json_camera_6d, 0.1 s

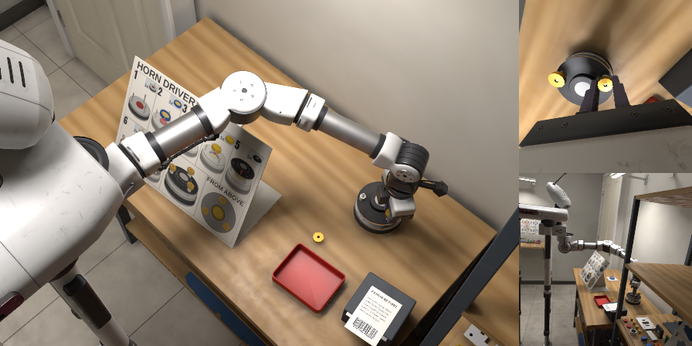R 305 93 1465, 1 51 86, 11 85 -51, 24. Base. Camera 2195, -1 -52 -85
{"arm": {"position": [0.305, 0.093, 1.465], "rotation": [0.994, -0.094, 0.049, 0.106, 0.853, -0.510], "gripper": 0.024}, "base": [0.000, 0.000, 0.000]}

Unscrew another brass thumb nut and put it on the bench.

{"arm": {"position": [0.307, 0.093, 1.465], "rotation": [0.797, -0.526, 0.296, 0.603, 0.681, -0.414], "gripper": 0.021}, "base": [0.000, 0.000, 0.000]}
